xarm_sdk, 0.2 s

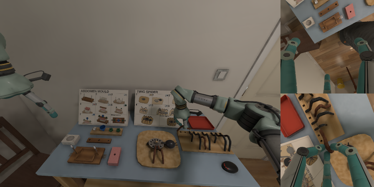R 544 -270 154, -2 -29 -96, -50 83 -24, 14, tips 0 -14 146, 15 9 147, -12 6 146. L 368 400 396, 0 0 -100, 0 -100 0, 142, tips 0 82 147, 71 -41 147, -71 -41 147. Base. Camera 117 2 629, 87 1 -50, 1 -100 0
right.set_servo_cartesian([544.1, -270.1, 154.3, -165.8, -9.1, -151.3])
right.set_gripper_position(85)
right.move_thumb(0.0, -14.2, 145.9)
right.move_index(15.0, 8.5, 146.9)
right.move_middle(-12.2, 6.2, 146.2)
left.set_servo_cartesian([368.3, 400.0, 395.8, -180.0, 0.1, 0.0])
left.set_gripper_position(850)
left.move_thumb(0.0, 82.0, 146.6)
left.move_index(71.1, -41.0, 146.5)
left.move_middle(-71.1, -41.0, 146.5)
base.move(0.0, 0.0, 0.0)

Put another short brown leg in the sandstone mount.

right.set_servo_cartesian([550.4, -216.7, 152.0, -166.3, -9.0, -174.3])
right.set_gripper_position(63)
right.move_thumb(0.0, -13.8, 145.9)
right.move_index(12.1, 6.6, 145.8)
right.move_middle(-10.9, 6.5, 145.8)
left.set_servo_cartesian([368.1, 400.1, 395.8, -179.9, 0.1, 0.0])
